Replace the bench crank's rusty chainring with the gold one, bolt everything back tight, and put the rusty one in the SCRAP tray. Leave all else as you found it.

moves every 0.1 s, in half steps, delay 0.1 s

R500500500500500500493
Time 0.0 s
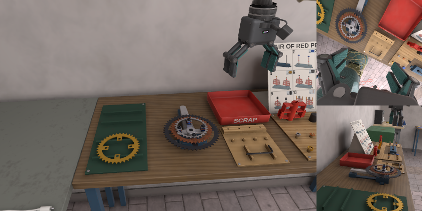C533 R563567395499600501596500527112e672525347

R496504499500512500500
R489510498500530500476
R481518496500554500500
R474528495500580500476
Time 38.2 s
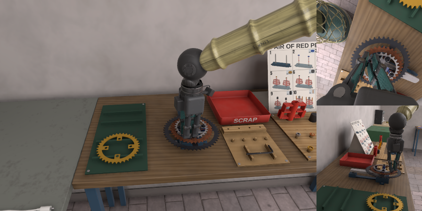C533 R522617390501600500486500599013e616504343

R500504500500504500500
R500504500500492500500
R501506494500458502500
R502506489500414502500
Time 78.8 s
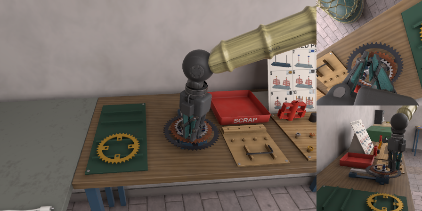C533 R524617388499600501431499573015e629512352

R495500507500560500500
R498500502500518500485
R502502500500498500500
R502502498500482500500
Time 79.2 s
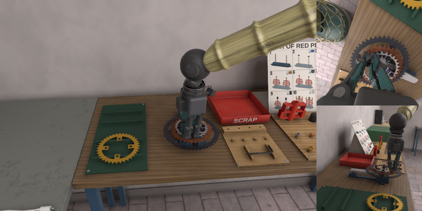C533 R523617390499600500474499596013e622506346

R503502493500442500500
R506502491500402500500
R510502490500386500500
R512502491500384500500
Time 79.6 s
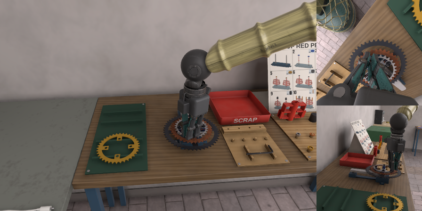C533 R524617388499600501438499578008e628511351

R515502493500384500500
R516502497498384500500
R516502499498386500500
R517502503500388500500
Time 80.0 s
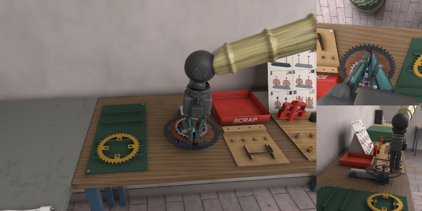C533 R526617387499600501400499504008e639523361

R515502505500390498500
R514502507500390498500
R512502510500392498500
R511502512500394498500
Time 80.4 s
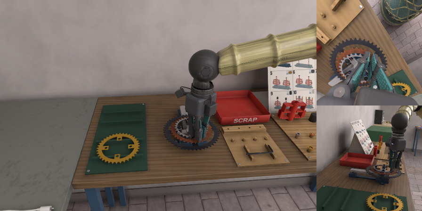C533 R529617388498600501430500428008e646535369

R507502513500394498500
R505502515500394498500
R503502514502394500500
R499502515502394500500
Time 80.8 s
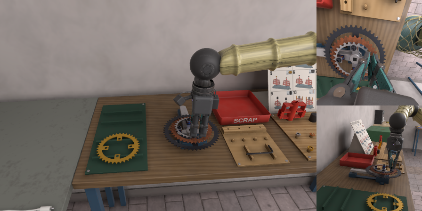C533 R530617391499600500502500400008e649545375

R497502515502396500500
R495502513502396500500
R492502512502394500500e495542524
R490502510502394500500e492540522
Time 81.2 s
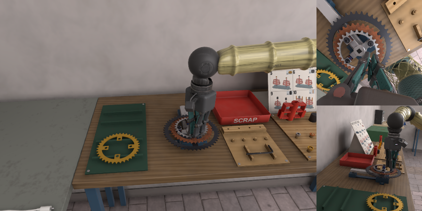C533 R529617393499600500572501431008e649554380

R490502508502394500500e492534518
R487502505502394502500e489532517
R486502503502396502500e489534517
R488502501502394502500e489534517
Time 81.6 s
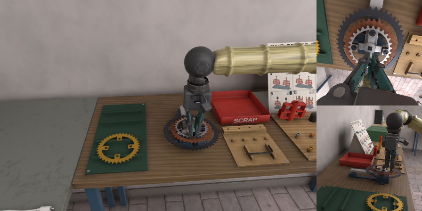C533 R526617394499600500600501503008e647561384

R487502497500392502500e491534516
R489502498500418502500
R494502499502462502500
R497502503502490502500
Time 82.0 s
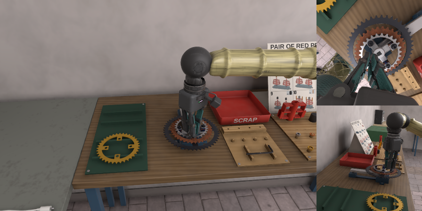C533 R524617393500600500573500568008e644567387

hold
R498502502500500500510
R498502502500504500507
R498500502502510502500
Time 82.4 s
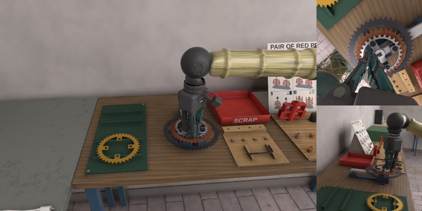C533 R524617393499600500571500571009e644567387

R503496503502536502500
R509496504500576500500
R511498506500600500500
R513498503500606500500
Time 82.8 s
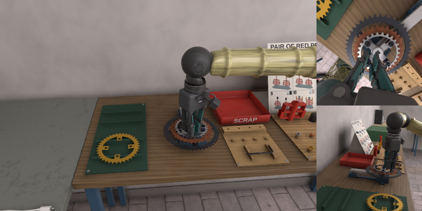C533 R525617394499600501589500546015e645565386

R512498499500604500500e513474485
R512500498500604500500e511476485
R512500498500604500500e513472483
R511498494500604500500
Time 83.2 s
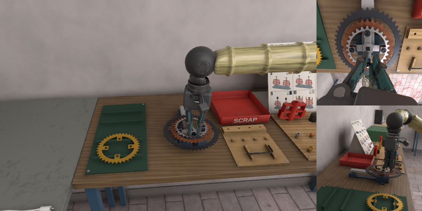C533 R528617394499600501595501469015e648558382

R510498492500604500500
R508500490500604500500
R505500487500604500500
R503500487500604500500
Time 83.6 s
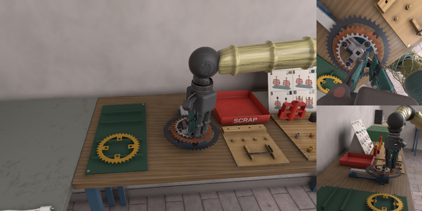C533 R530617393499600501546501411015e649550378

R501500487500604500500e498464480
R497498486500604500500
R495500487500604500500
R493500487500604500500
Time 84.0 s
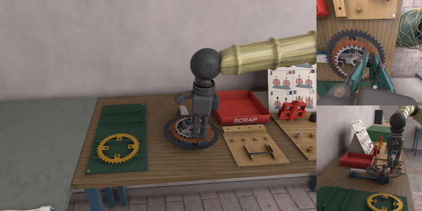C533 R530617390499600501469500405015e648542373

R492500490500604500500
R488500492500606500500
R487500495500608500500
R487500497500610500500
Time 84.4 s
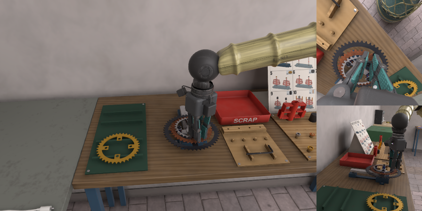C533 R528617387499600501411500455015e643530366

R488500501500604500500
R492500500500568500500
R496502501500524500485
R500502500500500500500
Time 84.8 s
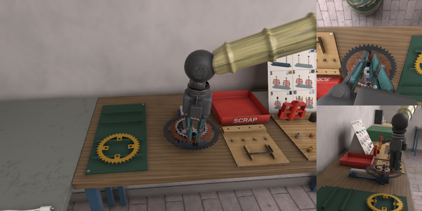C533 R526617387499600501403499524015e636520359

R502502500500488500500
R508502498500452500500
R514502499500412500500
R516502501500392500500
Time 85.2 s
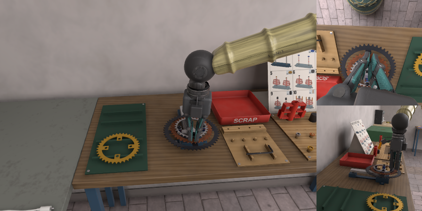C533 R526617387499600501400499510008e638522361

R515502505500388500500
R514502507500390498500
R512502510500392498500
R511502512500392498500
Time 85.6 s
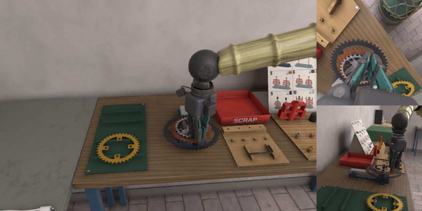C533 R529617388499600501424499435008e645534369

R509502512500394498500e517556531
R505502513502394500500
R503502516502392500500
R499502515502392498500
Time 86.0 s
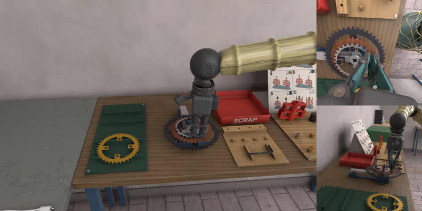C533 R530617390499600501494500400008e649545375

R497502515502394498500
R495502513502394500500
R492502512502394500500
R490502510502392500500
